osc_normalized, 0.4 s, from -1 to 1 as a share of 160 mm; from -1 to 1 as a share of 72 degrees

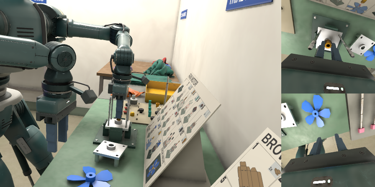R 361 -300 125, 1 1 -100, 1 -100 -1, 43. L 439 26 96, 1 0 -100, 11 -99 0, 21. Base. Camera 613 -819 421, -12 96 -27, 98 15 11

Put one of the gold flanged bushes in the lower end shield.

[0.000, 0.000, 0.000, 0.000, 0.000, 0.000, 0.21, 0.000, 0.001, -0.028, 0.000, 0.000, 0.000, 1.00, 0.000, 0.000, 0.000]
